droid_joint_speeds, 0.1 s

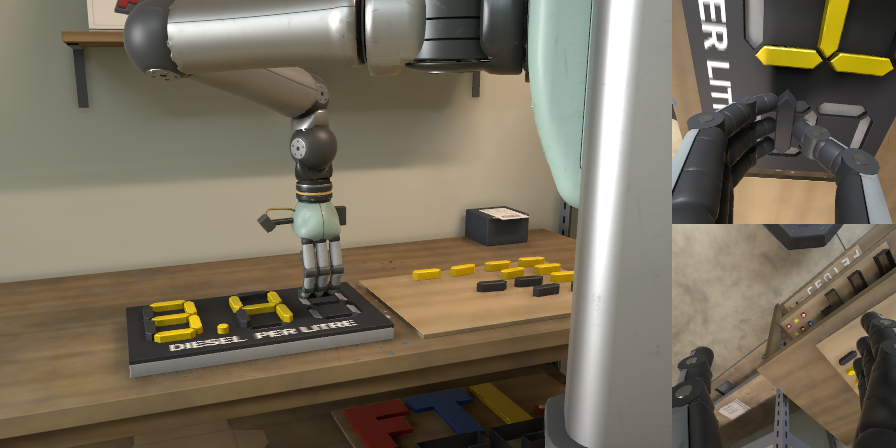R joints 129 36 -113 131 -70 24 93, 396 -144 277, 0 0 -100, 0 100 0, 126, tips 0 -75 145, 23 74 147, 0 74 147, -23 74 147. L joints 90 98 -109 123 -74 -11 -30, 304 481 77, 0 1 -100, 80 59 1, 12, tips 0 15 145, 23 -14 146, 0 -14 147, -23 -14 147. Torso joints 783. Base. Camera -683 144 425, 93 28 -23, 29 -96 -1

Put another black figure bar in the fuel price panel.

[0.00, 0.00, 0.00, -0.01, 0.00, 0.00, -0.01, 0.00, 0.000, 0.000, 0.000, 0.000, 0.000, 0.000, 0.000, 0.000, 0.000, 0.000, 0.000, 0.000, -0.14, 0.62, 0.06, 0.10, 0.07, -0.03, -0.53, 1.00, 0.000, 0.000, 0.000, 0.000, 0.000, 0.000, 0.000, 0.000, 0.000, 0.000, 0.000, 0.000, 0.000, 0.000, 0.000, 0.00]
